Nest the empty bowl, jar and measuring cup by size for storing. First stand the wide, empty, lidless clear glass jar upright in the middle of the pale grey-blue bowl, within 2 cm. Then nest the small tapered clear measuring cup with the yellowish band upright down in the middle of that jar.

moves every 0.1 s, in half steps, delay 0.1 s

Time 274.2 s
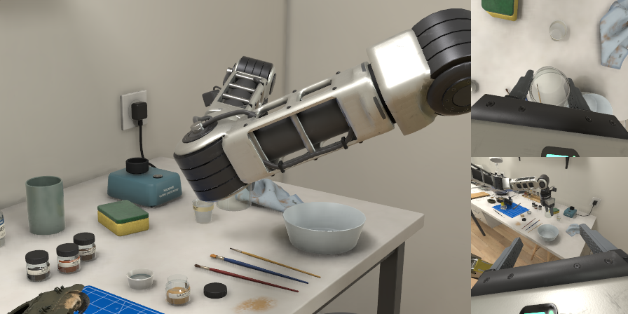C516 R616554536403524507499468595110e708588492 L502603548484595528588500548060e495565463

L608502498500528500500e516514523
L606502498500528500500
L602506497500524498500
L592512498500522498500
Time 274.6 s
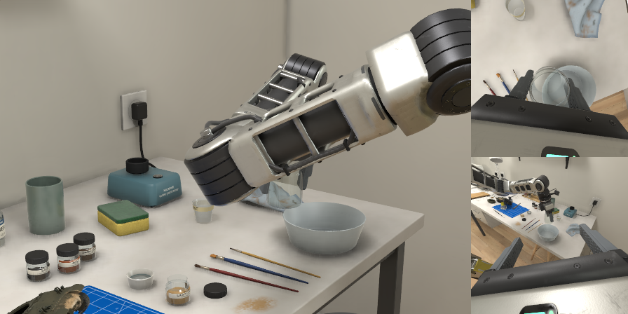C516 R616554536403524507499468595110e708588492 L525602547490595531595501530060e498568468

L565520497500514500500
L537526500500508500500
L516520498
L504506499
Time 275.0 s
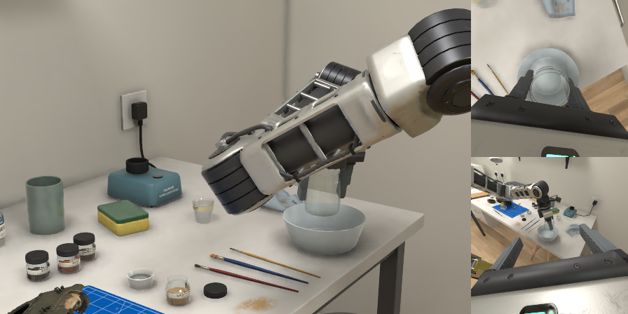C516 R616554536403524507499468595110e708588492 L539606547494595532598500519060e503573472

hold
hold
L500516500
L500534498
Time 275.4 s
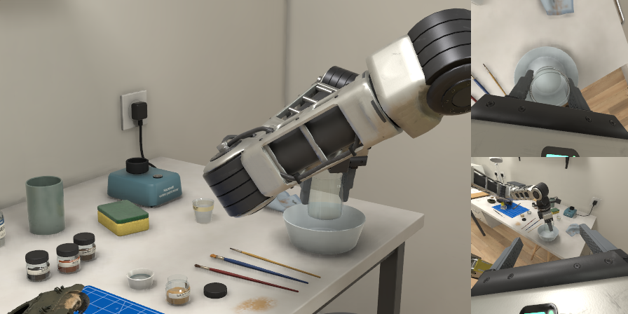C516 R616554536403524507499468595110e708588492 L540607547494595532598500519060e503573472

L502548498
L500548498
L500540498
L500524498
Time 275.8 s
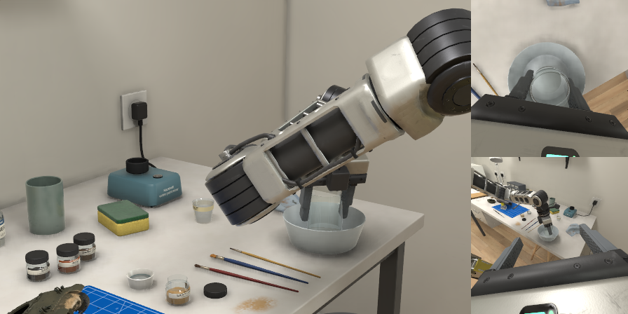C516 R616554536403524507499468595110e708588492 L540616546494595531598500519060e504576469

L500512500
L500504500
L500502500
hold
L500502500498500500518
